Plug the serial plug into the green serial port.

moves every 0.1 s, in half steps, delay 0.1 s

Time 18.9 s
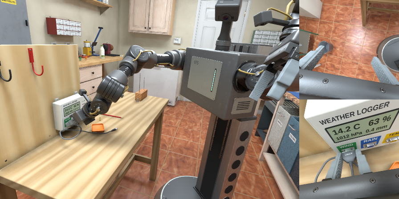C519 R418597427427563528535499594031e485524456 L561526338461591483530530591110e651471338

hold
hold
hold
hold
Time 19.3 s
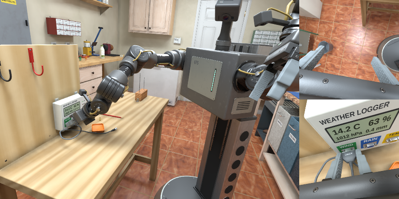C519 R418597427427563528535499594031e485524456 L561526338461591483530530591110e651471338

hold
R502500500500500500515
R500500500
R502494498
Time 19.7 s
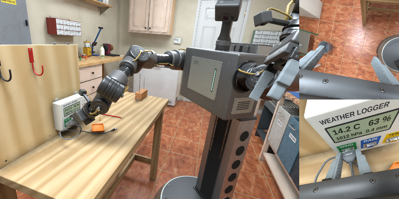C519 R418597427427563528535499594033e485524456 L561526338461591483530530591110e651471338

R507486497
R520472494
R533456491500500500522
R546436486e519436490
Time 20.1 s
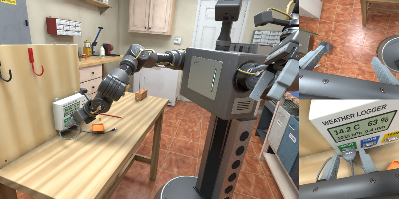C519 R419594426427563528535499594046e485522456 L561526338461591483530530591110e651471338

R557426482500500498529e532418483
R562420481e544410477
R559422482500500500528e545418479
R546438488e538438484
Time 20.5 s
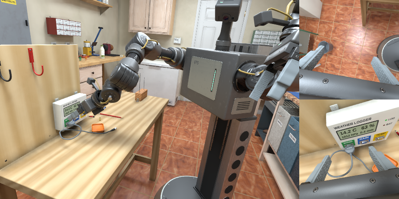C519 R430581423427563527535499594089e490507454 L562526338461591483530530591110e651471338

R531460490e529460488
R515480497500502498500
hold
R500500500
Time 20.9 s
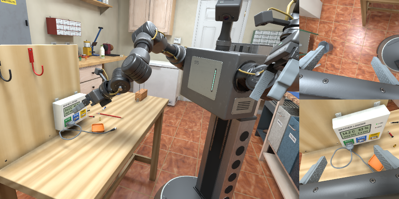C519 R437572421427563528535499594110e496498452 L562526338461591483530530591110e651471338

hold
hold
hold
hold
hold
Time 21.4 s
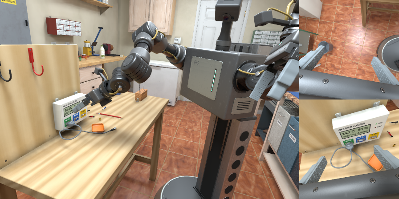C519 R437572420428563528535499594110e496498451 L562526338461591483530530591110e651471338

hold
hold
hold
hold
hold
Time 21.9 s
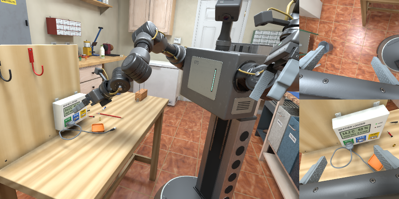C519 R437572420428563528535499594110e496498451 L562526338461591483530530591110e651471338

hold
hold
hold
hold
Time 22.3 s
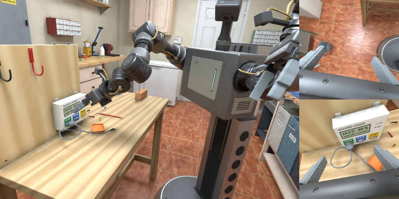C519 R437572420428563528535499594110e496498451 L562526338461591483530530591110e651471338

hold
hold
hold
hold
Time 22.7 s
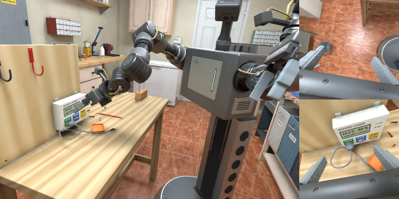C519 R437572420428563528535499594110e496498451 L562526338461591483530530591110e651471338

hold
